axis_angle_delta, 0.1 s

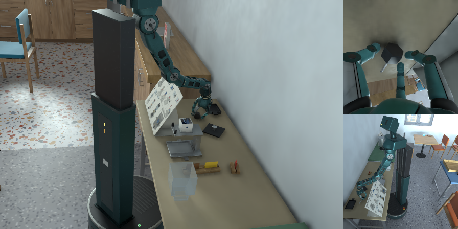R 490 -77 39, -9 43 -90, -59 70 40, 50, tips 0 -59 153, 17 10 153, -18 10 153. Base. Camera -1016 -1158 1114, 65 56 -51, 68 -73 8

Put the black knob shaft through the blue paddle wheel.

position: 0.0 0.1 -0.1; rotation: 0.77 0.64 0.05 0.2; gripper: 4.0; thumb: 0.0 0.1 0.0; index: -0.9 -0.5 0.0; middle: 0.9 -0.5 0.0
base: 0.0 0.0 0.0
